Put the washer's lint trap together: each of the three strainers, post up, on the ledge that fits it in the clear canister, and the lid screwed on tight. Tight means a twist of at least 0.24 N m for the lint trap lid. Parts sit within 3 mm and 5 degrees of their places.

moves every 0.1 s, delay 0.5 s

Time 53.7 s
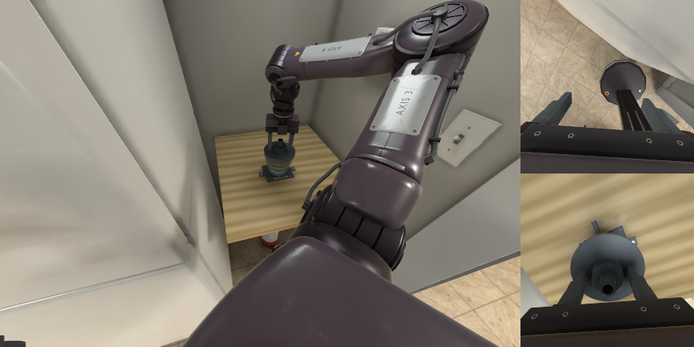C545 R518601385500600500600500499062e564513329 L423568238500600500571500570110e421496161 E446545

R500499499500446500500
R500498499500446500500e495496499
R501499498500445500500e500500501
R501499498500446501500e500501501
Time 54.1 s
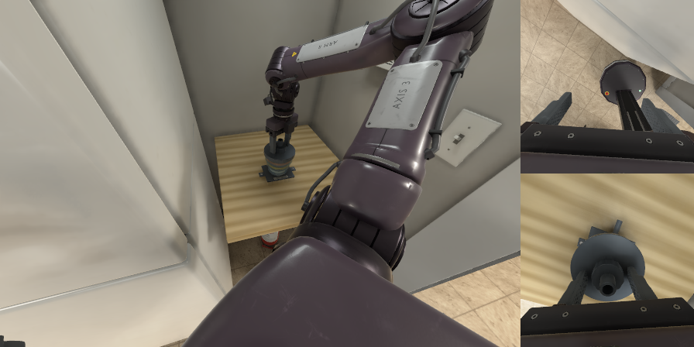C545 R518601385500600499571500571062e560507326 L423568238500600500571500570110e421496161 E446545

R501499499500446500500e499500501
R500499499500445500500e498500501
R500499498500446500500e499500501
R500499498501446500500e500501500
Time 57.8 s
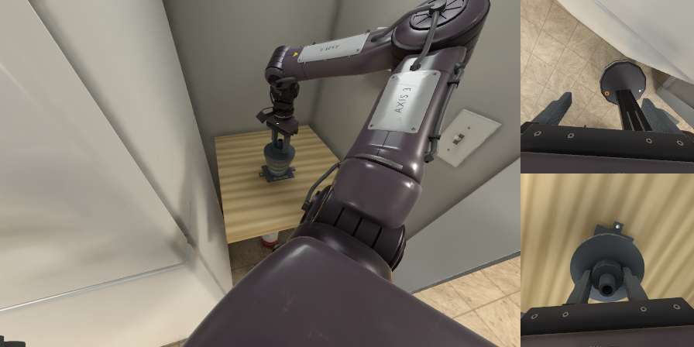C545 R518601385500600500451500587046e563511328 L423568238500600500571500570110e421496160 E446545

R500499498500548500500e498501501
R500499498500546500500e498500501
R500498498500540500500
R500498498500533500500e498500502
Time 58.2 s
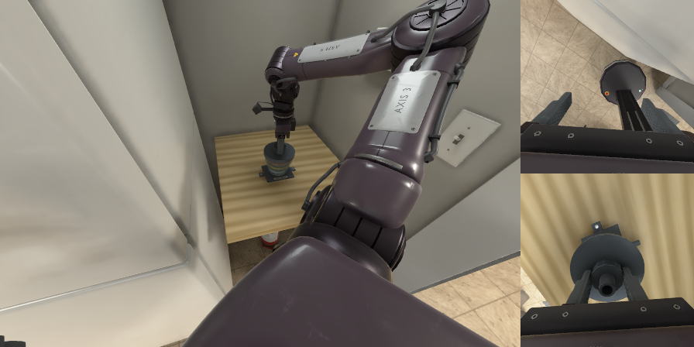C545 R518602385500600500513500599046e563511328 L423568238500600500571500570110e420496160 E446545

R500498498500526500500e495495500
R500498498500521500500
R500498498500516500500
R500498498500511500500
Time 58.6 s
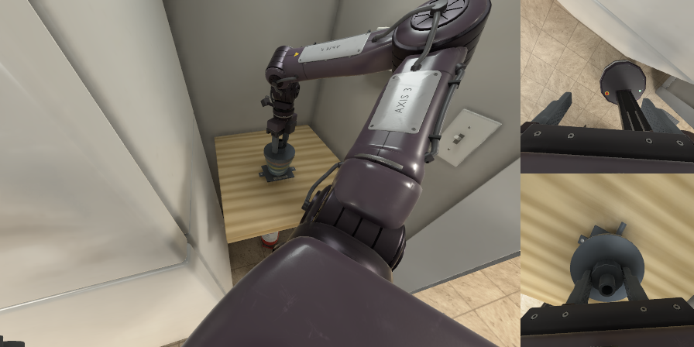C545 R518601385500600500574500568046e563511328 L423568238500600500571500570110e421496160 E446545

R500498497500509500500
R500499498500499500500
hold
hold
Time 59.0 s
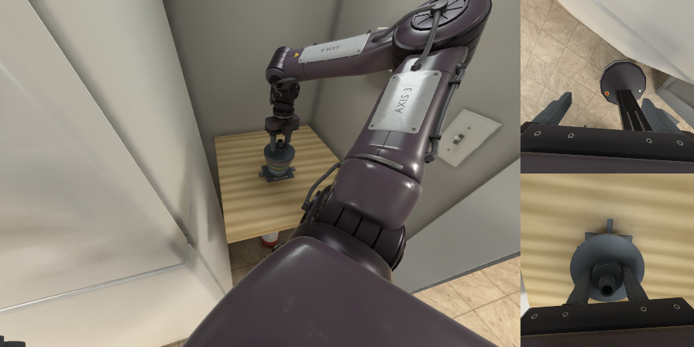C545 R518602385500600500593500538046e563511328 L423568238500600500571500570110e421496160 E446545

hold
hold
R500499498500498500523
hold
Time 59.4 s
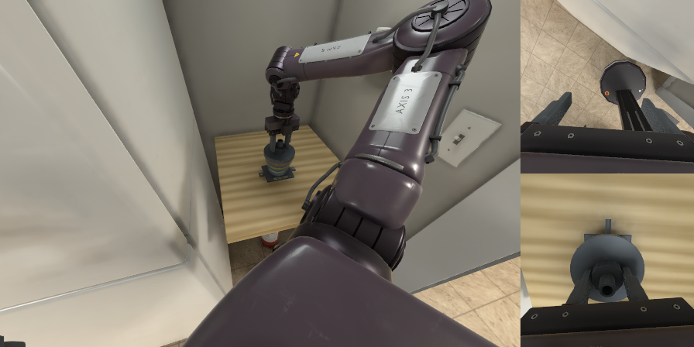C545 R518602385500600500593500536047e564512328 L423568238500600500571500570110e421496160 E446545

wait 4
R501499498
hold
R501494498
R501485498
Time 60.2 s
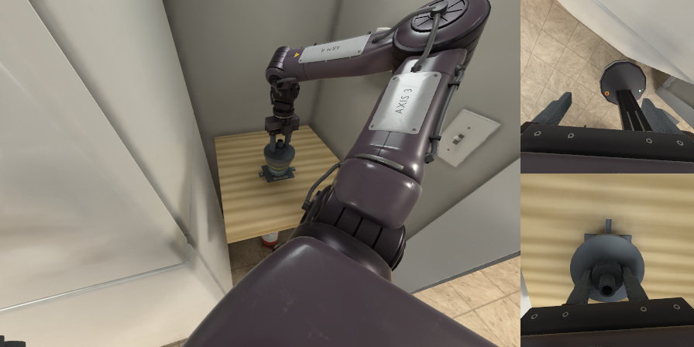C545 R518602385500600500593500537050e564512328 L423568238500600500571500570110e421496161 E446545

R500474497e494487492
R498463494e488475485
R494463482e492475481
R488474465e504486481
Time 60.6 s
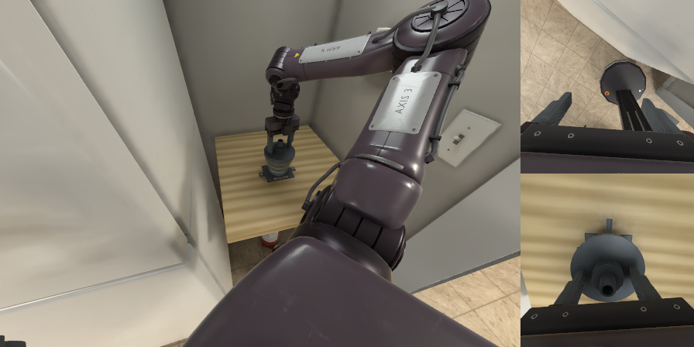C545 R518601385500600500593500538070e564512328 L423568238500600500571500570110e421496161 E446545

R484486455e512496484
R483494453e513500489
R485498458
R487500465
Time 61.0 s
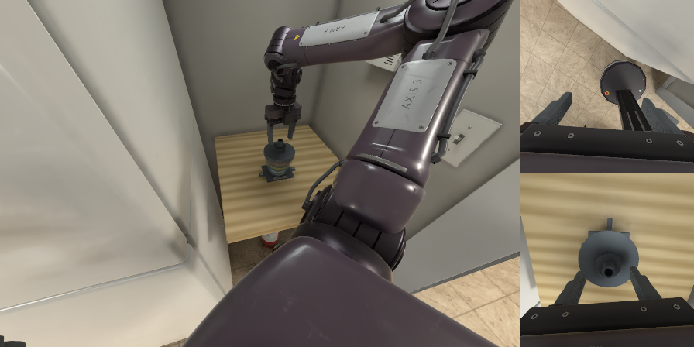C545 R517589384500600500593500538070e561505323 L423568238500600500571500570110e421496160 E446545

R490500473
R494500481499500500500
R497499488
hold
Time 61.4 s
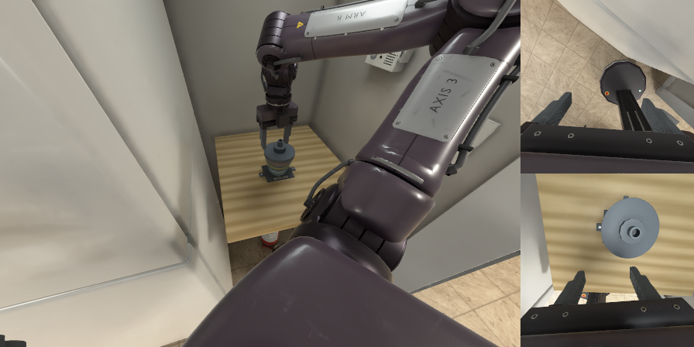C545 R510584365500600501593500538070e566502316 L423568238500600500571500570110e421496161 E446545

R500499498
hold
hold
hold
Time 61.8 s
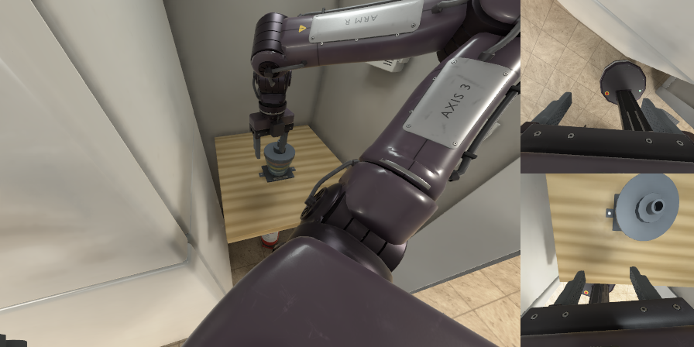C545 R507584355500600500593500538070e569503314 L423568238500600500571500570110e421496161 E446545

hold
hold
hold
hold
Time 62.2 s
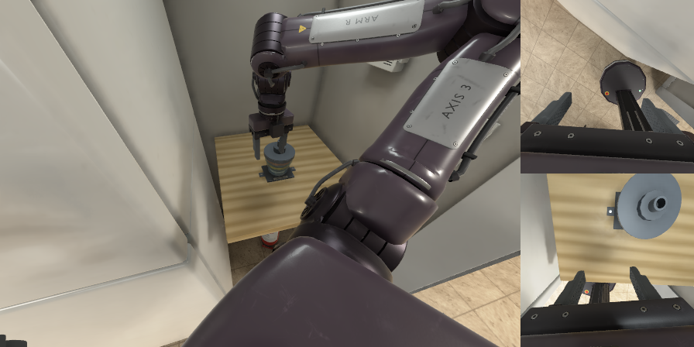C545 R506584355500600500593500538070e570503314 L423568238500600500571500570110e421496161 E446545

hold
hold
hold
hold
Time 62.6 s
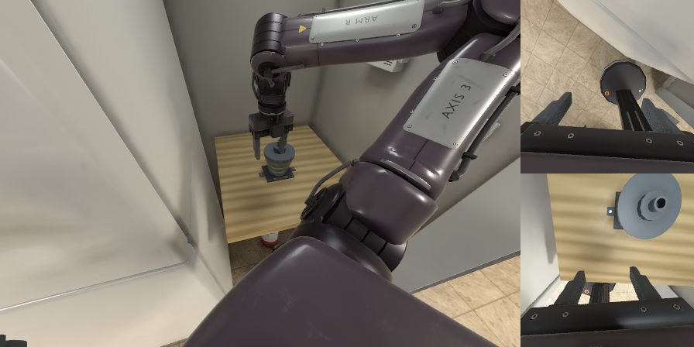C545 R506584355500600500593500538070e570503314 L423568238500600500571500570110e421496161 E446545

done
